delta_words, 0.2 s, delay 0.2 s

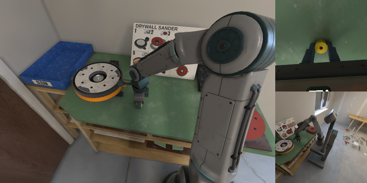R 7 574 421, -1 100 0, 5 0 100, 30. Base. Head 8 48. Camera 592, 0 75 66, 100 0 0

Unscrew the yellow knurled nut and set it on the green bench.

R down 1 tipaway 0 open 21 B500500500
